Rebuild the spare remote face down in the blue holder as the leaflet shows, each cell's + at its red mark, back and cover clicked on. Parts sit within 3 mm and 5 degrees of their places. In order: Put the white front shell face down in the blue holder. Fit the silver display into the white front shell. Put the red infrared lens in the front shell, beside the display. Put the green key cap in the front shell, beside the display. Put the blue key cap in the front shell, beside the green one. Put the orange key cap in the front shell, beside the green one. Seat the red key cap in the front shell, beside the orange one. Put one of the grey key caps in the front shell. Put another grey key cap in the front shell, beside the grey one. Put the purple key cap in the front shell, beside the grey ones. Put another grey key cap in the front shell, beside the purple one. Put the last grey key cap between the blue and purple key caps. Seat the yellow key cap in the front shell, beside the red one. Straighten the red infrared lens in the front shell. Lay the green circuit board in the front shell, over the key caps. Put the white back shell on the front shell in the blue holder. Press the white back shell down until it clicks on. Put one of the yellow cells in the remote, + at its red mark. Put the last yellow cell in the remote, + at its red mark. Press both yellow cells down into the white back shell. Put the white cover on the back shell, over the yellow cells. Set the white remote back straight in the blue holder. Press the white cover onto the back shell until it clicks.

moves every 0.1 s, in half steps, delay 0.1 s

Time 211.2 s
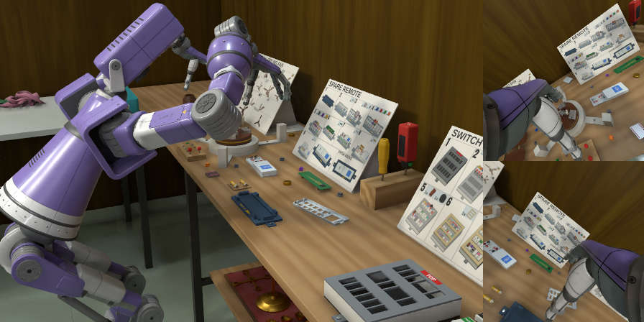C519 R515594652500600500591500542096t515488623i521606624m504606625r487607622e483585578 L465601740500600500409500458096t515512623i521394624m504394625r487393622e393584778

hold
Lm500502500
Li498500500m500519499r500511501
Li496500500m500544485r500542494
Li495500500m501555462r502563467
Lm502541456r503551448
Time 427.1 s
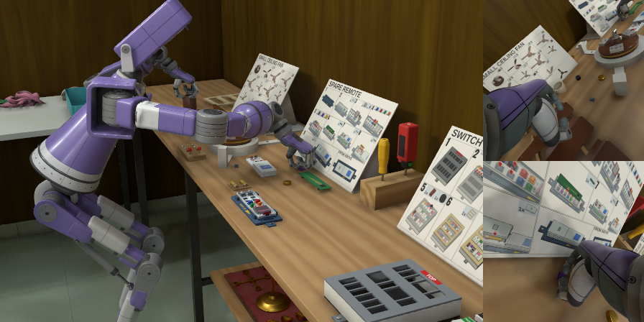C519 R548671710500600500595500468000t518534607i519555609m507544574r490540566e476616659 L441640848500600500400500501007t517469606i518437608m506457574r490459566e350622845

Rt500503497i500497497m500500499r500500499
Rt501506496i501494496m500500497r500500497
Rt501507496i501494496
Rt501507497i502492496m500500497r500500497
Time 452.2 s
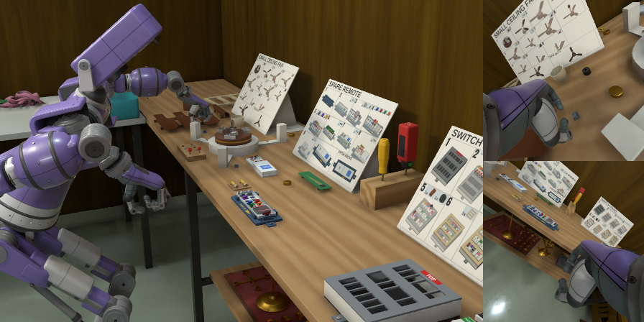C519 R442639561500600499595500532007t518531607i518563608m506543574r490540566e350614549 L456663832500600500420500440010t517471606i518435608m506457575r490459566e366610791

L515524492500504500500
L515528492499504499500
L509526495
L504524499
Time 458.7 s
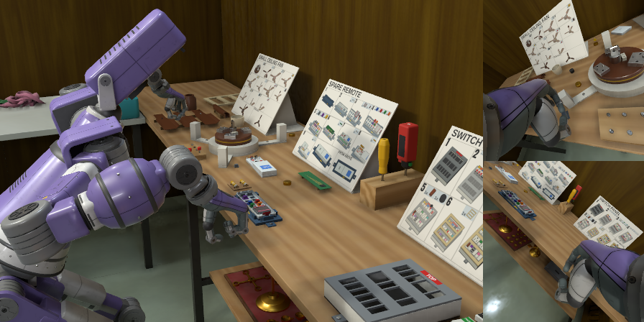C519 R489640523500600500584500555007t518531607i518563608m506543574r490540566e402614489 L436644788501600500436500423001t518465606i520443608m507455563r490457556e359608728

L500502503
hold
hold
L501500499
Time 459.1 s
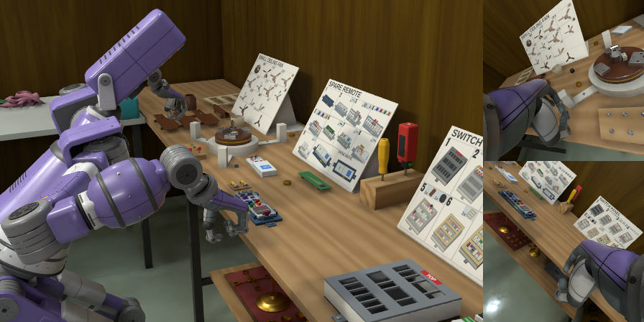C519 R488639524500600499584500555007t518531607i518563608m506543574r490540566e402614489 L436645789501600500436500423001t518465606i520443608m507455563r490457556e359608728

L505500490
L510500478500502500500
L519500462501504501500
L527500446501506501500
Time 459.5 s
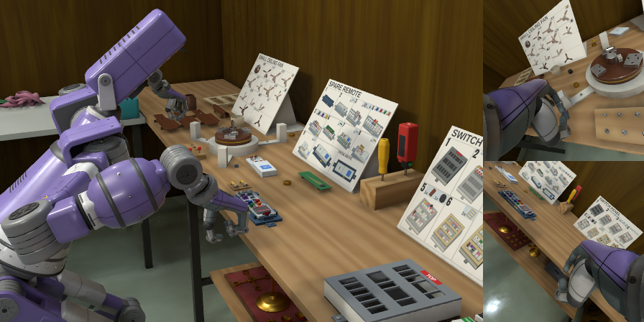C519 R488639524500600499584500555007t518531607i518563608m506543574r490540566e402614489 L438645784500600500435500424001t518465606i520443608m507455563r490457556e358608728

L537502427503508503500
L544502413503510503500t502493497
L547502405503510503500
L549502401500510503500
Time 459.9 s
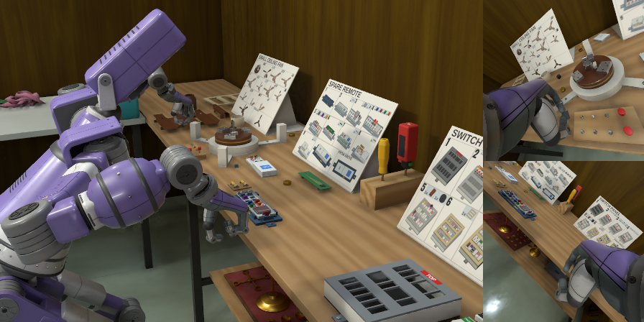C519 R488639524500600499584500555007t518531607i518563608m506543574r490540566e402614489 L446645768499600503430501428001t519466606i520443608m507455563r490457556e358608728

L550502403500510503500
L550502403503510503500
L548502404503510503500
L549502401501512501500
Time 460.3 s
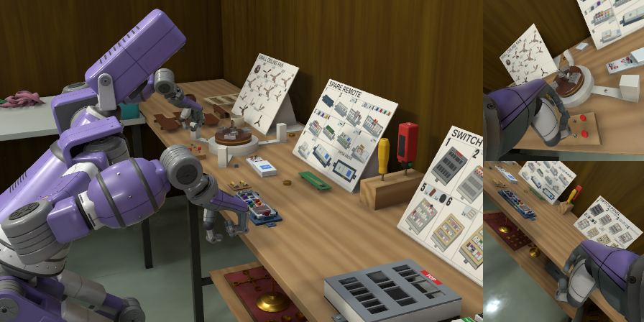C519 R488639524500600499584500555007t518531607i518563608m506543574r490540566e402614489 L456645747497600505426501433001t519466606i520443608m507455563r490457556e364607730

L550500403501510501500
L550502403503510503500
L550502403503510503500
L548502404503512503500
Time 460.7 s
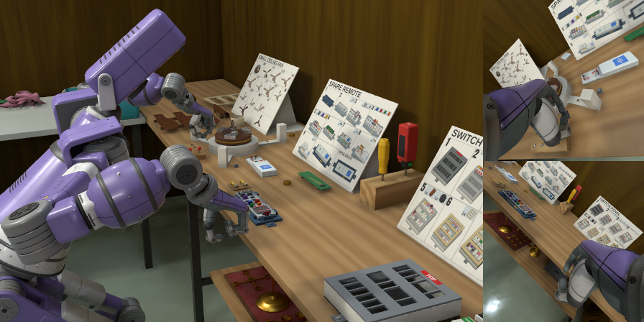C519 R488639524500600499584500555007t518531607i518563608m506543574r490540566e402614489 L466646727496600507421501439001t519466606i520443608m507455563r490457556e377605733

L547502405503510503500
L549502401501510501500
L550502403501510501500
L550502403503510503500
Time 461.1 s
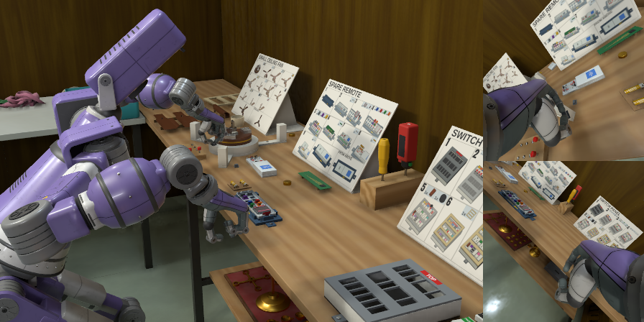C519 R488639524500600499584500555007t518531607i518563608m506543574r490540566e402614489 L476646707495599509417501445001t519466606i520443608m507455563r490457556e396605733

L549502401503512503500e605452480
L547502402503510503500e601446469
L548500404504510502500e604462461
L548504404503510503500e603488454
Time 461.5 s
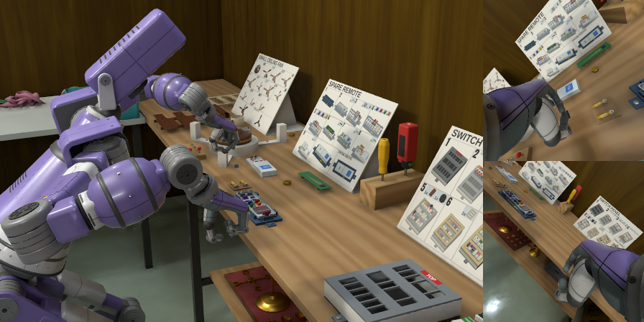C519 R488639524500600499584500555007t518531607i518563608m506543574r490540566e402614489 L486647686493599512413500451001t519466606i520443608m507455563r490457556e418597726

L548502404503510500500e597490447
L547504405503510500500e593490439
L547514408503510500500
L542526415501510501500
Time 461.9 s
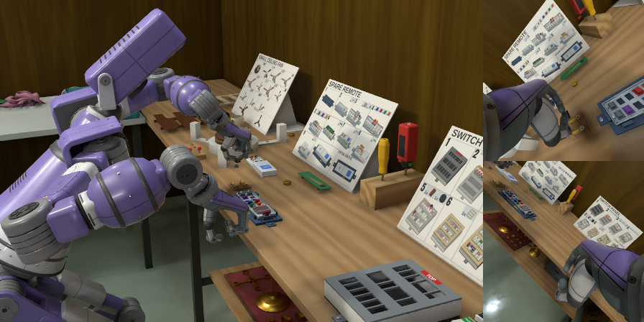C519 R488639524500600499584500555007t518531607i518563608m506543574r490540566e402614489 L496648667493599515410501457001t519466606i520443608m507455563r490457556e438596714

L537540422501508501500
L534550430503506500500
L529554442501506499500e546526449
L521552455e532520461
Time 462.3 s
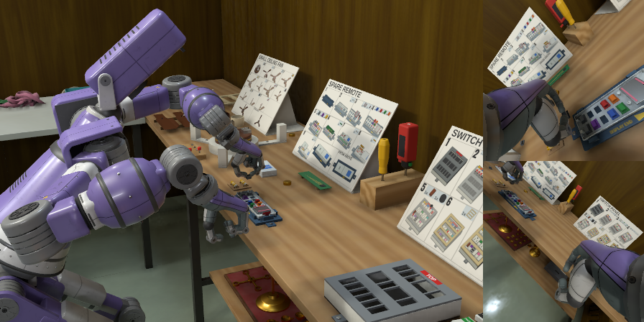C519 R488639524500600499584500555007t518531607i518563608m506543574r490540566e402614489 L503657652493598517408500462001t519466606i520443608m507455563r490457556e450601702

L515538471500504500500e520518474
L508526482
L505514490
hold
